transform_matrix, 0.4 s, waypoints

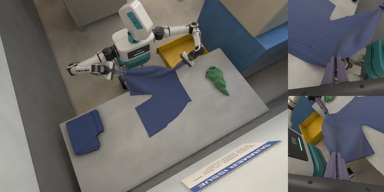R 267 -189 988, 7 70 -71, 66 -56 -50, 4. L 382 229 898, -7 -70 -71, -75 -43 50, 6. Base. Camera 901 -286 2154, -31 12 -94, 43 90 -2
right matrix: 0.749 0.660 0.065 0.267 0.434 -0.563 0.703 -0.189 0.501 -0.498 -0.708 0.988; gripper: 0.004
left matrix: 0.659 -0.749 -0.068 0.382 -0.564 -0.433 -0.703 0.229 0.497 0.502 -0.708 0.898; gripper: 0.006
base: 0.000 0.000 0.000

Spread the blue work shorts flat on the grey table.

right matrix: 0.771 0.635 0.054 0.278 0.422 -0.573 0.703 -0.190 0.477 -0.519 -0.709 0.996; gripper: 0.001
left matrix: 0.697 -0.714 -0.062 0.387 -0.534 -0.459 -0.710 0.231 0.479 0.528 -0.702 0.902; gripper: 0.008
